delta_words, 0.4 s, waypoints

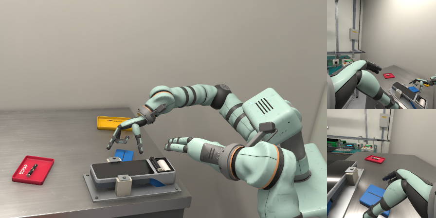R -36 693 1245, -2 77 -64, -100 0 3, 61, tips 13 -11 103, 13 89 104, 6 37 62. L 116 441 817, -8 54 84, 98 18 -2, 81, tips 13 10 103, 18 -89 104, 3 -89 105. Base. Camera 1641, 5 40 92, 99 -12 0

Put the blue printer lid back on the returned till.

R left 1 down 24 near 1 cw 1 close 1t500500500i500499500m500500500 L right 0 B500500500
